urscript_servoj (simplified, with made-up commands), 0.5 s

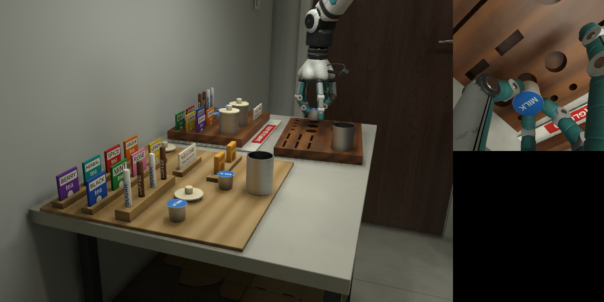R joints 44 54 78 1 48 -47, 517 -438 878, 0 1 -100, 100 5 0, 27, tips 0 -22 147, 89 -29 145, 13 17 146, -12 17 147, -89 -29 145. Torso joints 731. Base. Camera 329 819 1174, 33 -89 -33, -94 -35 1
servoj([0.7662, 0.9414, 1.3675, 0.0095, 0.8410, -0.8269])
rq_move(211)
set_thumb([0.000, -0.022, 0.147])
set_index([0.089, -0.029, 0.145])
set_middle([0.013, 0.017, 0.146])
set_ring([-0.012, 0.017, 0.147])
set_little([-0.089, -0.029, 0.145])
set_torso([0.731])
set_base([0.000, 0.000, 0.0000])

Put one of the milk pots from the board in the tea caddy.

servoj([0.7674, 0.9706, 1.3585, 0.0020, 0.8130, -0.8238])
rq_move(235)
set_thumb([0.000, -0.015, 0.144])
set_middle([0.011, 0.015, 0.145])
set_ring([-0.009, 0.009, 0.143])
set_base([0.000, 0.000, 0.0001])
